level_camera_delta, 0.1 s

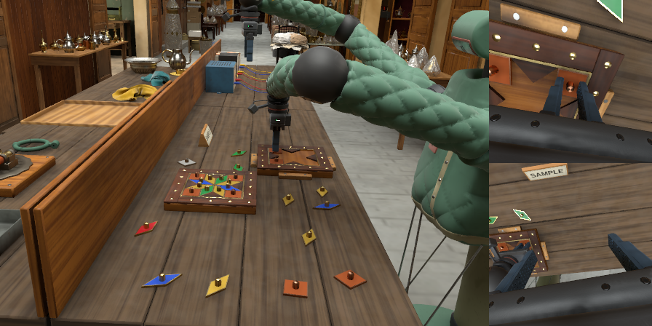R 20 187 1622, 0 100 0, -6 0 100, 110. L 119 457 1402, 0 100 0, 3 0 100, 22. Base. Camera 1318, 1 35 94, 100 -3 0

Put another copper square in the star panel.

R500500500 L500497500 B500500500
